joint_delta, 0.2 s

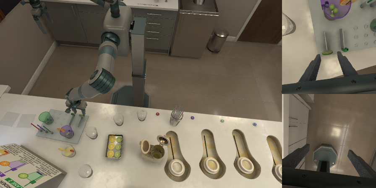R joints 112 12 -90 79 -70 98 -112, 621 1 397, 0 0 -100, 0 -100 0, 128. L joints 31 117 -73 130 81 -38 -73, 273 586 94, 14 -1 -99, 99 -9 14, 55. Torso joints 844. Base. Camera -222 1100 1202, 4 -55 -83, -100 -9 1

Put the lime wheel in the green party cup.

L499502494503496504501500 B500500500
